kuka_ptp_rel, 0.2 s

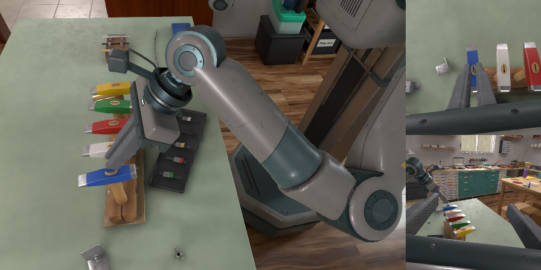R joints 35 27 2 119 -97 70 -13, 639 -161 422, 52 85 -7, 85 -52 -10, 128. L joints 52 39 -35 106 -140 96 39, 736 316 221, 57 3 -82, 4 -100 0, 10. Torso joints 746. Camera 665 617 657, -19 -59 -78, -97 22 7

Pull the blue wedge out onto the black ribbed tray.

L: PTP_REL {A1 -0.04, A2 -0.21, A3 -0.19, A4 -0.82, A5 -0.27, A6 -0.65, A7 -0.34}
